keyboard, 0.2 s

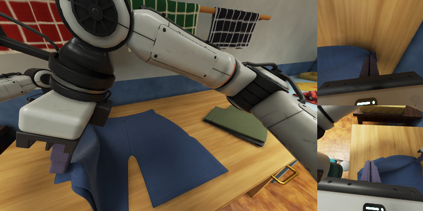R -188 199 121, -48 87 -11, -22 0 98, 4. L -348 338 428, 13 94 33, -63 -18 76, 2. Base. Head -8 30. Camera 1195, 0 50 87, 100 0 0

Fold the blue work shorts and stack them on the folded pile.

R> d13 r18 w7 j1 x2 L> d12 r20 w1 i4 j3 x2
